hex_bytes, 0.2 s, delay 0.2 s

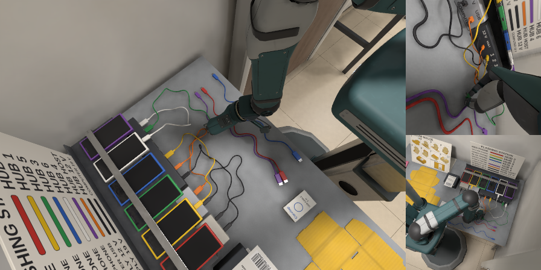R 2 704 266, -22 90 37, -87 -1 -49, 1, tips 15 36 124, 16 59 126, 7 44 68. Base. Camera 719, -5 95 31, 100 5 0

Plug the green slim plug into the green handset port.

8837FD7BE7D57FE7C2FFF8008008008008008008018017E3800800800
